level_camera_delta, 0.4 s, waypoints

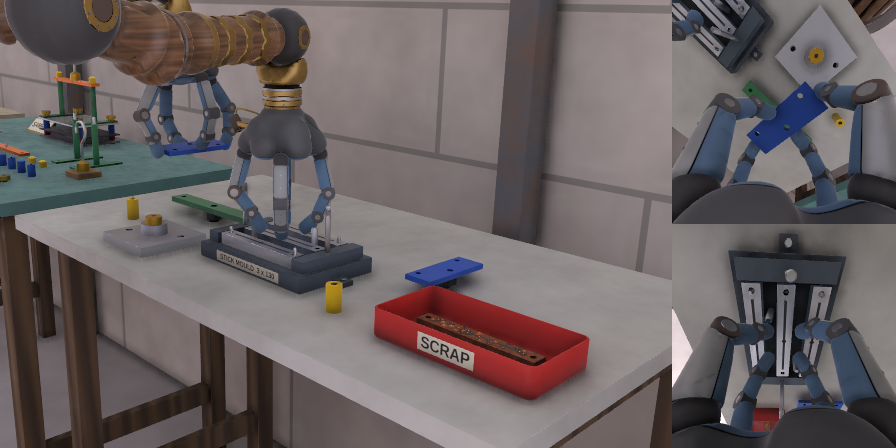R -76 325 1171, 1 100 0, 100 -1 3, 48, tips 0 -34 178, 34 1 178, 0 34 179, -34 0 178. L -251 239 1366, 13 98 -13, -71 0 -70, 118, tips 0 68 179, 28 -1 172, 0 -70 179, -29 -1 170. Camera 392, 1 27 96, 100 -2 0

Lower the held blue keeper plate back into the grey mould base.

R528435490502489502535t500480501i519499500m499519500r481500500 L500499500500500500485t500473494i500500500m498538491r503499499
